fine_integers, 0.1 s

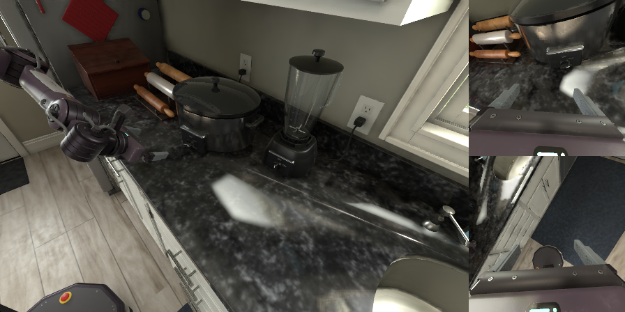R 285 -307 469, 42 9 -90, -16 -97 -17, 110. L 407 421 108, 26 77 -59, 81 -51 -30, 110. Camera 673 -79 516, -1 75 -66, 100 5 4
28528,-30682,46892,-29249,2853,-6367,11000,40673,42114,10773,-21186,-9730,-8167,11000

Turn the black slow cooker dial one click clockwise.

done
